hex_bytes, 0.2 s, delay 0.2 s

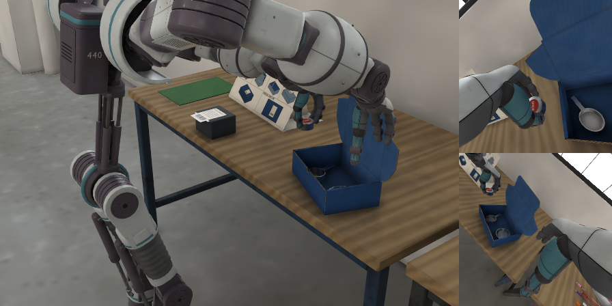R 327 634 1223, 0 100 -1, 62 0 78, 119, tips 21 -14 151, 30 130 153, 6 131 155. L 245 782 1710, 0 100 0, -79 0 -61, 45, tips 22 -24 153, 30 -88 154, 6 -91 154. Base. Camera 1741, -1 47 88, 100 2 0

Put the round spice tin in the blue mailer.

800800800800800800000800800800800800800800800800A47873819800800800BEB800800800800800800800800800800800800
